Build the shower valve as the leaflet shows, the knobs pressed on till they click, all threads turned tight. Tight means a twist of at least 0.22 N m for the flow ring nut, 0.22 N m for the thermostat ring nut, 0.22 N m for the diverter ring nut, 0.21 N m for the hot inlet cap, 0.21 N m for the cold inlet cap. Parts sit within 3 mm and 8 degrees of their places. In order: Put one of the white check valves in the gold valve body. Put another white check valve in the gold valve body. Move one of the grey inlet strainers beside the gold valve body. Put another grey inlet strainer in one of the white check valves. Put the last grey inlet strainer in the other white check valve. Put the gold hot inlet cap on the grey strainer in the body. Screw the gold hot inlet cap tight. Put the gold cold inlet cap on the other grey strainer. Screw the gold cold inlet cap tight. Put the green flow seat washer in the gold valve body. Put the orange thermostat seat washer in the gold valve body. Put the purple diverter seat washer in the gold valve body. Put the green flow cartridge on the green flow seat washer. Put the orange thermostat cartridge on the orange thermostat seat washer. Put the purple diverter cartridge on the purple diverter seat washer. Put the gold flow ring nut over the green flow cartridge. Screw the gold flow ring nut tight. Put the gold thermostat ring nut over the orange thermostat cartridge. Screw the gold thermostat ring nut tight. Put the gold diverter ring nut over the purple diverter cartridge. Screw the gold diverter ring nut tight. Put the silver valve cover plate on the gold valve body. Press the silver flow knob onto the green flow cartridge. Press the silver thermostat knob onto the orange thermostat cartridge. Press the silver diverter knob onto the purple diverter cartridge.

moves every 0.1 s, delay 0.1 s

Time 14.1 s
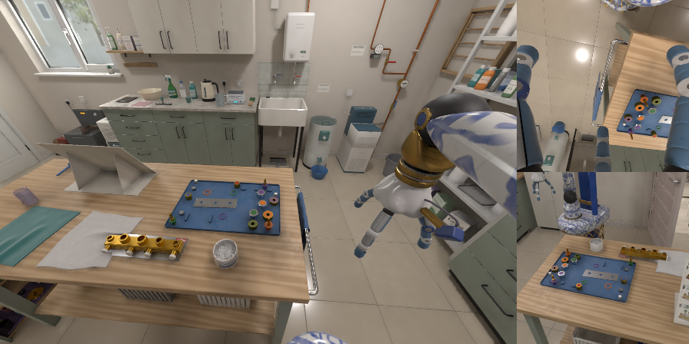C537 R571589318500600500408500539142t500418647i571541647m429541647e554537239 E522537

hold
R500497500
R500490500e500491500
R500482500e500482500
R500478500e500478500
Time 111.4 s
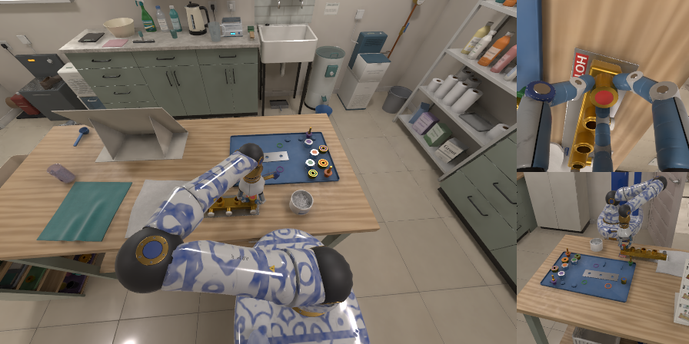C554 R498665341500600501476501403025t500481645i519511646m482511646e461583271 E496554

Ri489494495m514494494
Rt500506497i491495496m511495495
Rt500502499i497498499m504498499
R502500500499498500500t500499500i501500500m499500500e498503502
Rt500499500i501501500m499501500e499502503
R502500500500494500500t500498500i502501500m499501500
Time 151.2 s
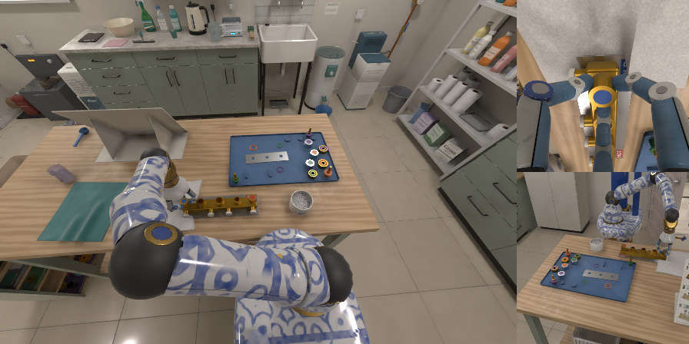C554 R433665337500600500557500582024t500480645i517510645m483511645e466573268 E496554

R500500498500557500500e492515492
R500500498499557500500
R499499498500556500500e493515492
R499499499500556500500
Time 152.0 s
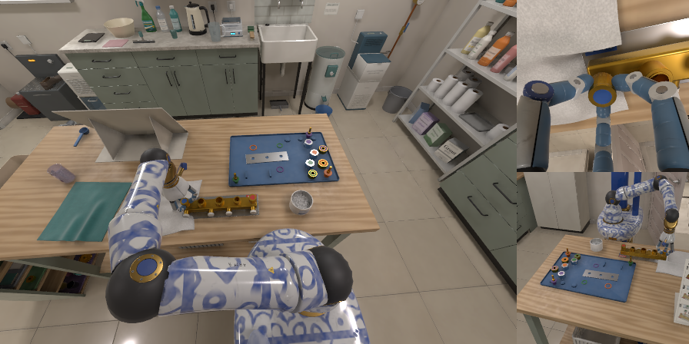C554 R433665337500600500572500431024t500479645i517510645m484510645e460585262 E496554

R499500499500511500500
Ri476487485m521484486
hold
Rt500514494i482490490m516487490
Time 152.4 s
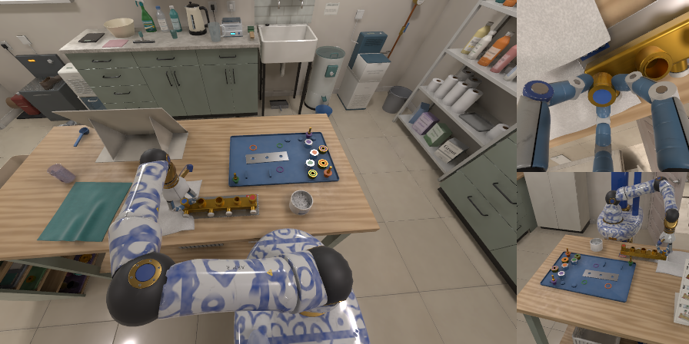C554 R433665337500600501558500419024t500479645i517510645m484510645e459587261 E496554

Rt500505498i493496497m506496497
R499499500499499501500t500499500i501500500m500501500
R499500500499498501500i501501500m499501500
R500500500500494500500t500499500i501501500m498501500
R500499500500476500500t500498500i501501500
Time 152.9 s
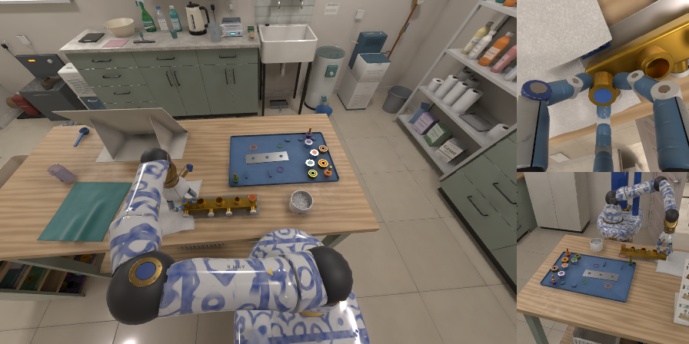C554 R433665337500600500562500421029t500477646i520511645m482512645e460587262 E496554

R500498500500456500500t500497500m498501500e504490503
R500497500500447500500i501500499
R500497500500446500500t500499500e506487504
R500498500500446500500
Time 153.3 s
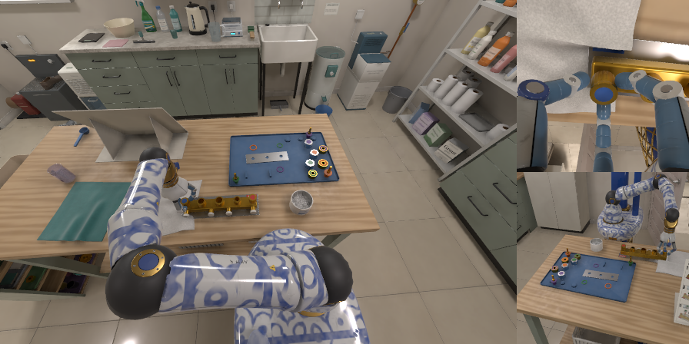C554 R433664337500600500599500484033t500474646i521513645m480512645e462581264 E496554

R500499500500446501500t500501500e506487505
R501499500500446501500
R501500500500446500500
R500500500500445500500e507488507
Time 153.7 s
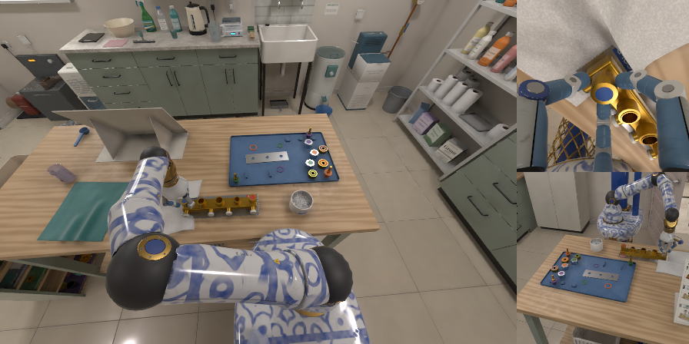C554 R433664337500600500578500563033t500475646i521512645m480512645e465575267 E496554

R500499500500446500500
R500499500500446500500
R500499500500446501500t500499500i501500501m499500500e508488509
R500500500500446501500
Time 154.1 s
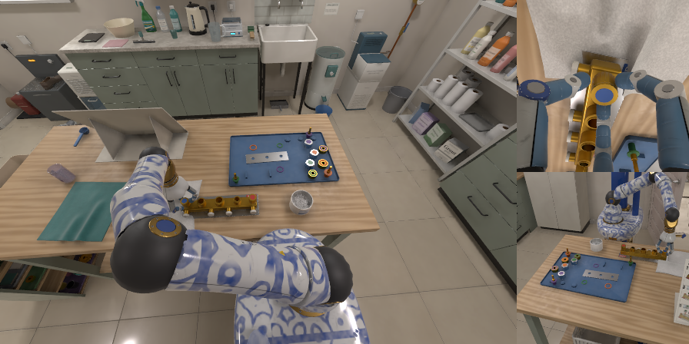C554 R433664337500600500515500599033t500475646i521512645m480513645e467571270 E496554

R500500500500446500500m499500500
R500499500500446500500
R500499500500446500500e508490510
R501499500500446500500
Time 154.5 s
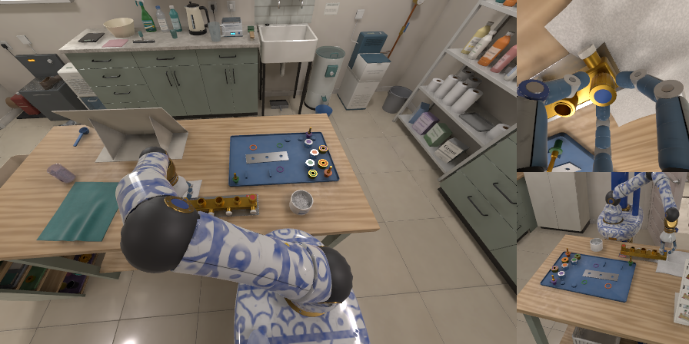C554 R432664337500600500437500577035t500474646i522512646m478513645e471565275 E496554

R500500500500446500500
R500500500500446500500e508492511
R500500500500446500500t500499500i501501500m499501500
R500500499500446500500t500498501i501501501m498501501
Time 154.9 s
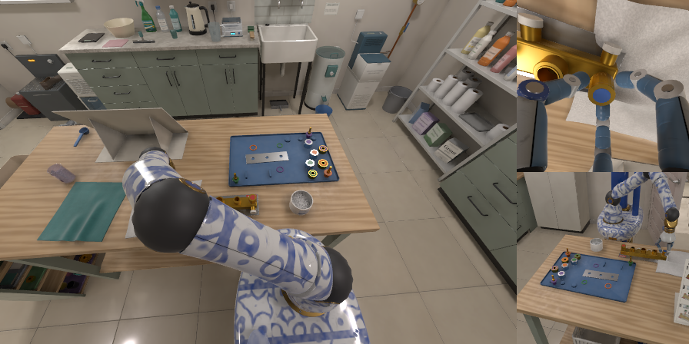C554 R433664337500600500400500494035t500474646i522512646m478513645e476561282 E496554

R501501500500446501500i502501501e508495511
R501502500500446501500m498501501
R500502500500450500500t500499500i501501500
R500500500500469500500
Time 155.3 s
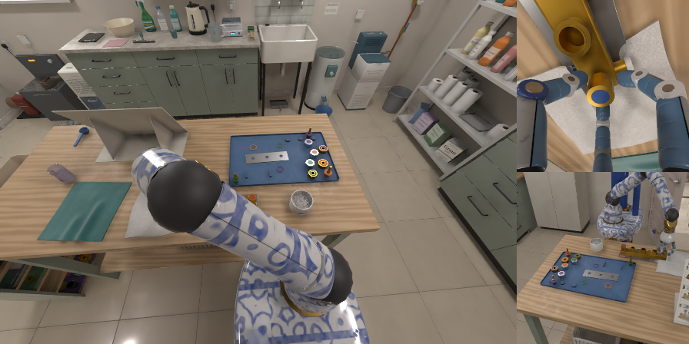C554 R433665337500600500429500429039t500472647i524513646m476514646e479559286 E496554

hold
R500500499500499500500
R500500500
Rt500503500i498499500m502499500
R500500500500501500500t500505500i496498500m504498500
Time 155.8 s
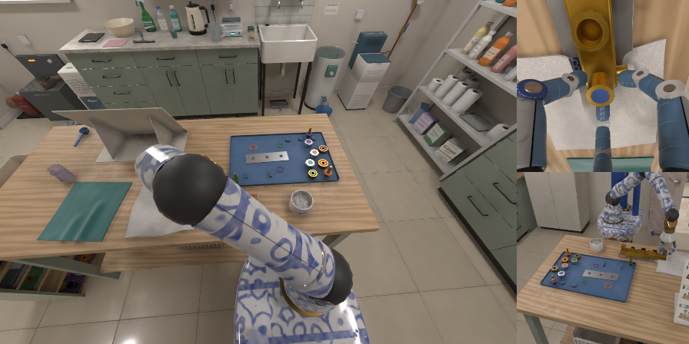C554 R433665337500600500443500418040t500472647i524514646m476514646e480558288 E496554

R500500500500502500500t500505500
R500500500500502500500t500505500i496498500m504498500
R500500500500502500500t500501500i500499500m500499500
R500500500500502500500t500509496i490494495m510494495
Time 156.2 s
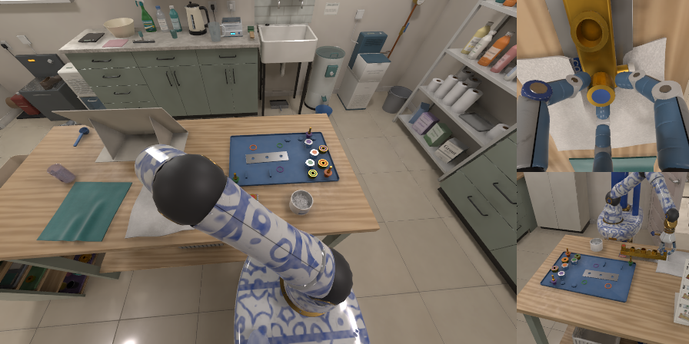C554 R433665337500600500441500419031t500476647i520512646m480512646e480558288 E496554

R500500499500502500500t500519490i478487487m522487487
R500499499500502500500t500528484i469483478m531482477
R500499499500504500500t500529482i469482476m532481475
R500499499500513500500t500530482i468481475m532480474
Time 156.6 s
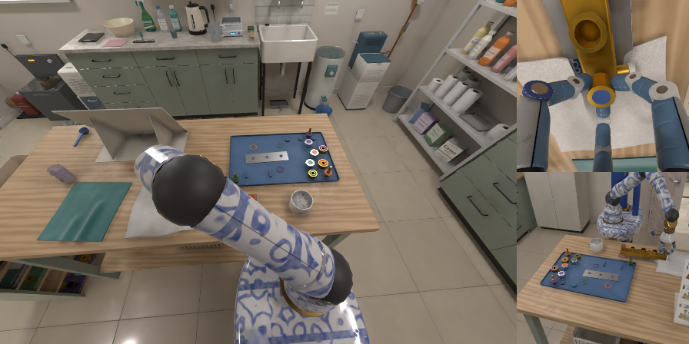C554 R433665337500600500439500421024t500478646i516510644m483510645e480559287 E496554

R500499500500525500500e495503492
R500499500500538500500
R500499499500548500500m531478474
R500499499500552500500e491506487
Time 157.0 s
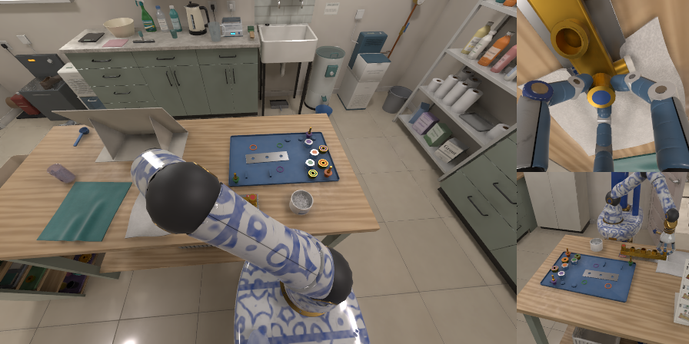C554 R433665337500600500410500457023t500479645i516509644m484512644e477560284 E496554

R501499499500552500500t500529483i469483477m530477475
R501499499500552500500
R501499500499552500500e491509487
R501499499499552500500t500528484i471483478m530477475
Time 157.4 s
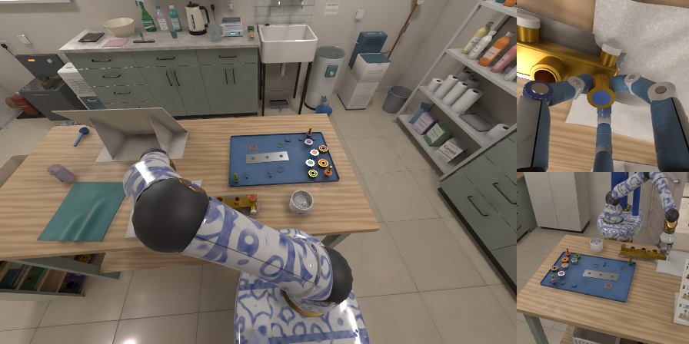C554 R432665337500600500406500535023t500479645i516509644m484512645e473564278 E496554

R501499499500552500500
R501499499500552500500t500527484m529477476e491510487
R501499498500552500500
R501499498500552499500
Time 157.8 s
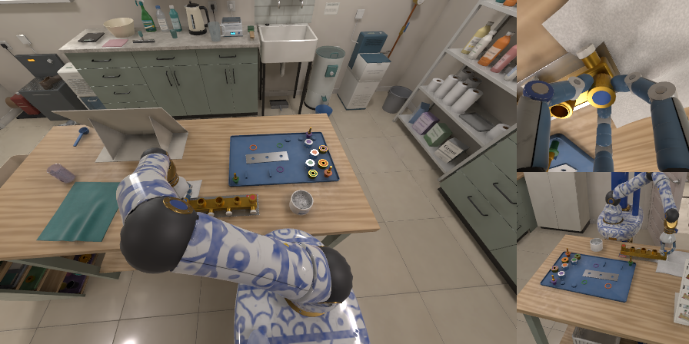C554 R432665337500600500461500592023t500479645i516510644m484512645e469568273 E496554

R501499498500553500500e492511489
R501499498500553500500
R501499498499552500500t500526485i472483479m528476476e492513490
R501499498499552500500
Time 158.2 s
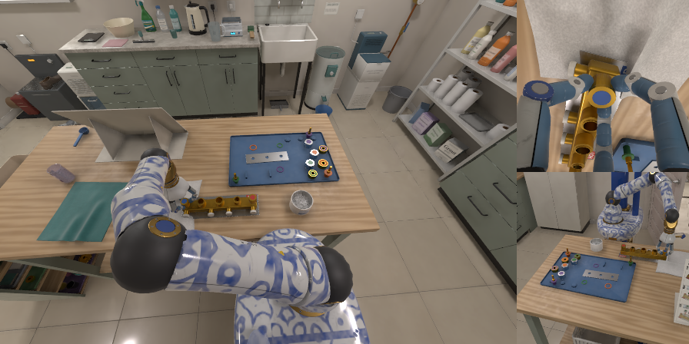C554 R433665338500600500530500595023t500480645i516510644m484512645e467572269 E496554

R500499498500552500500
R500499498500552500500e493513490
R500499498500550500500
R499499499500540500500i471485479m526474476
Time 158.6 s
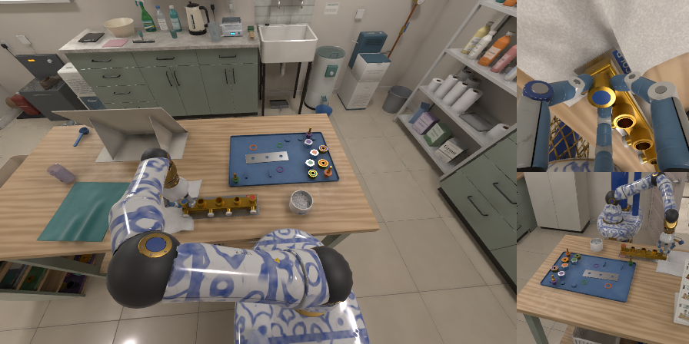C554 R433665337500600500593500536023t500479645i517507644m485513645e463579265 E496554

R499499499500528500500i469488479m524472476
R499499499500515500500i468491480m523470477
hold
Ri466493480m522470477
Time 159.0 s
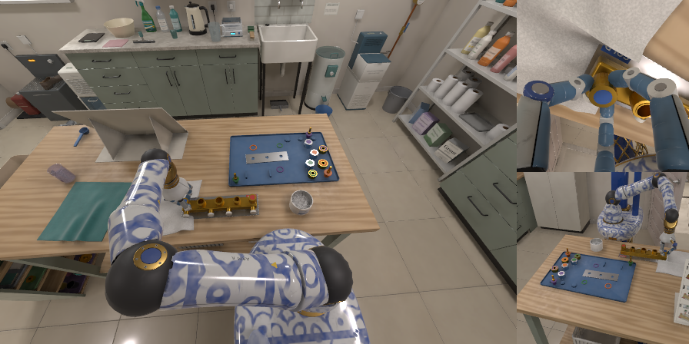C554 R433665337500600500600500501024t500480645i520504644m487514644e462580264 E496554

Ri466494480
R500499500500501500500i466495480m521470477
R500499500500509500500e498505499
R500499500500519500500
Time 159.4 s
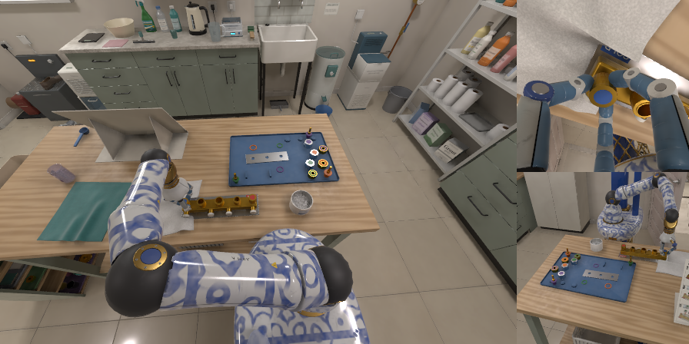C554 R433665337500600500600500499023t500480645i519505645m485512644e462581264 E496554

R500499500500523500500i465496480m522470477
R500499500500523500500
R500499501500517500500t501525486i464498479m522469476
Rt501525486m521469477
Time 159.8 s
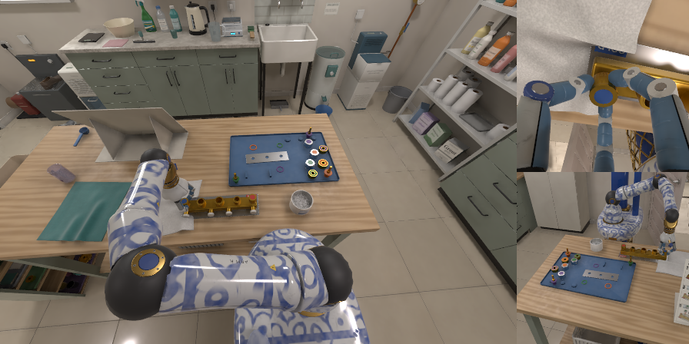C554 R433665337500600500596500471024t500480645i520504645m486512644e461582263 E496554

Rt501524486i465501480m521468477
hold
Rt501524486i466502481m521467476
hold
Rt501525486i465501480m522466475
hold
Rt501525486i465501480m522465474
hold
Rt501525486i465502480m522464474
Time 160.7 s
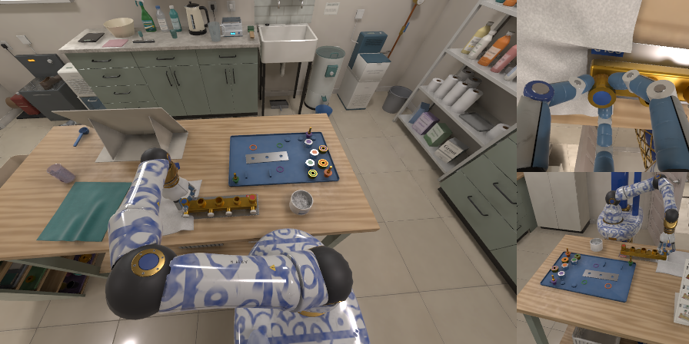C554 R433665337500600500594500466023t500480645i517506644m483513645e461583263 E496554

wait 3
Rt501525486i465503480
R499500498500502500500
R499500498500506500500
R499500498500510500500
R499500498500512500500e498505497
R499499498500512500500
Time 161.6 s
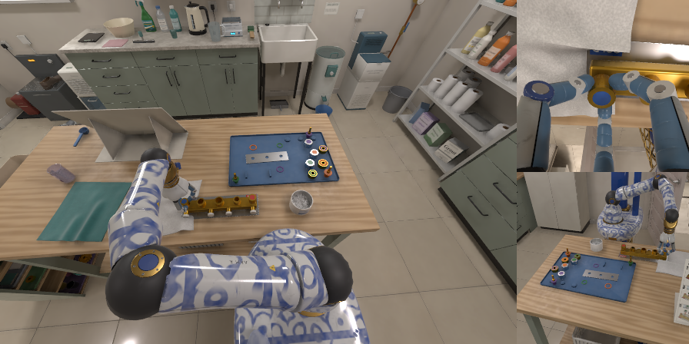C554 R433665337500600500591500457024t500479645i506518642m484512645e461584262 E496554

R500500501500508500500t501524486i496487497m524474475
Rt500520490i507482504m519510497
Rt500514494i516489511m513514502
Rt500509496i521493513m506516505
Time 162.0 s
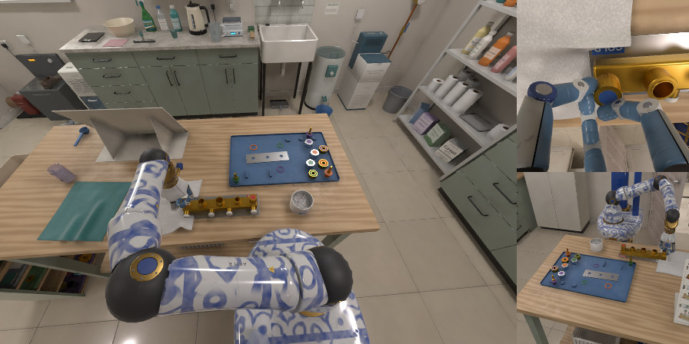C554 R432665337499600500586501449017t500485645i484508628m490487636e461584262 E496554

Rt500505497i524498515m502516505
R505502502500500499500t500503498i525499515m500517506
Ri524499514
Rt500512494i513494507m510508498
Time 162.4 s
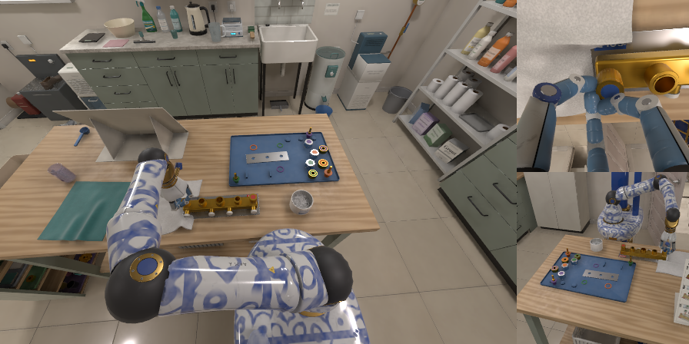C554 R431664337500600500586500449012t500485645i489507631m490492639e461584263 E496554

Rt500522487i502487499m522501488
Rt500528481i496484492m528497480
Rt500526482i496484493m527498481
Rt500528485i496484496m527498486
Rt500522490i502487502m521502493
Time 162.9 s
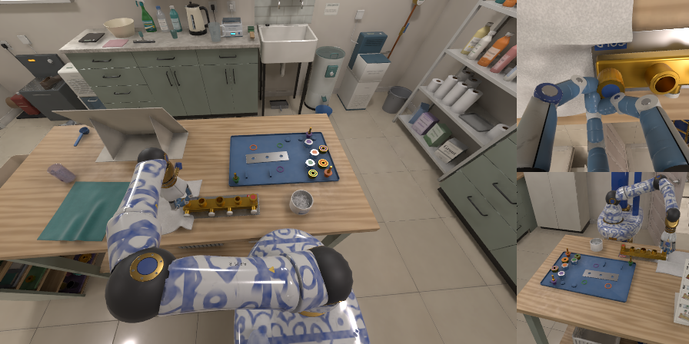C554 R431664337499600500586500449010t500487645i488507631m492491638e461584263 E496554

Rt500516494i508490506m515505498
Rt500511495i514494508m508509500
Rt500508496i516495509m506510501
Rt500507497i518497511m503512503
Rt500505497i519497511m502512503
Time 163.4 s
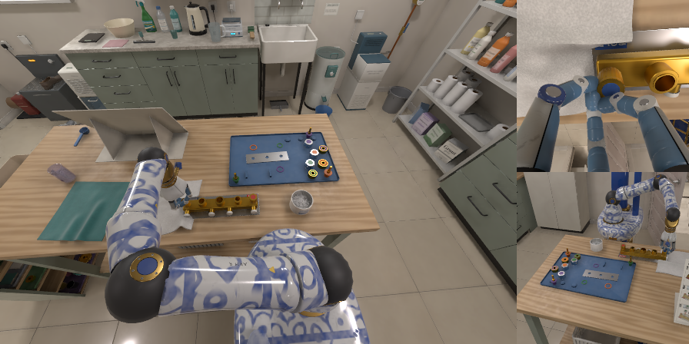C554 R431663337499600500586501449011t500486647i488507633m491492641e461584263 E496554

Rt500505498i520498512m501513504
Rt500504498i521498512
Rm501513504
Ri522499512m500514504
hold
Rt500504498
hold
hold
hold
Rt500503499
hold
hold
Rm500514505
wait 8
Ri521502512m498512504
Rt500501499i523502513m497513505
Rt500494499i528506513m491516505
Rt500487499i534509513m485520505
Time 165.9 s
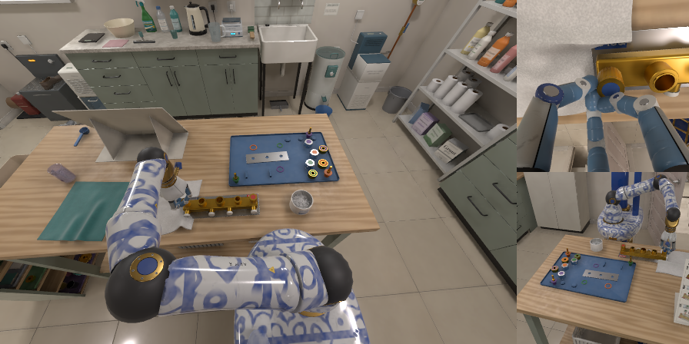C554 R431663337500600500586500449012t500485648i488507634m490492642e461584263 E496554

Rt500486499i536511513m485520503
Ri543515515
R505504505t500496500i548518516m496506500
Ri552520515
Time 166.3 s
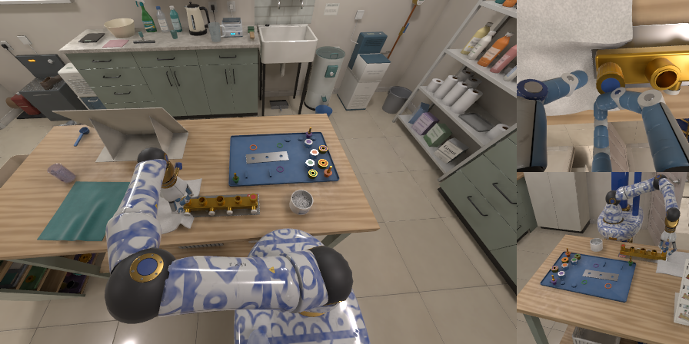C554 R431664337500600500586500449026t500471646i496505633m475512646e461584263 E496554

Ri554522513
Ri556523511m500501500
R505507505i553520507
R501500501i501499501
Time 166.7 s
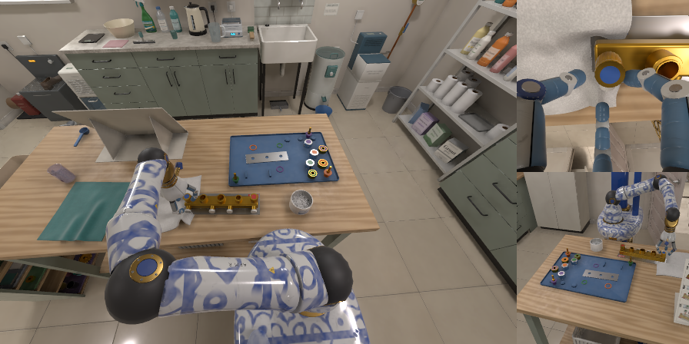C554 R432664337500600500586500449055t500470647i541522648m474515647e460584262 E496554

R501497499i486493501
R501495500i478489500
R500493500i480493498
R500489499i485496498
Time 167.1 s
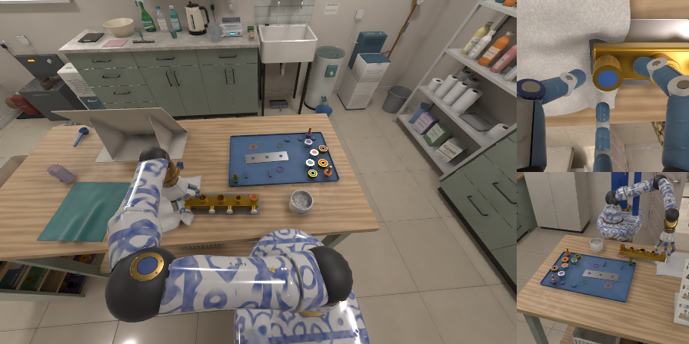C554 R433663337500600500586500449052t500470647i538517648m474515647e461583262 E496554

R500486500i491499499
R501488500500497500500
R501492501500493500500
R502495502500487500500e501497502
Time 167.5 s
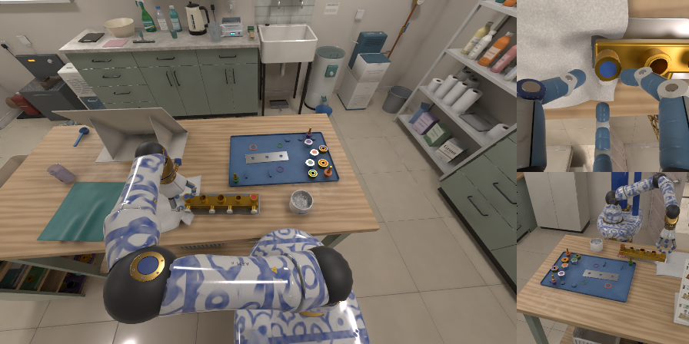C554 R433658337500600500587500451045t500470647i527515647m474515647e462581262 E496554

R506495504500480500500e502495503
R510496507500471500500e504491506
R513497509500464500500
R513498509500464500500
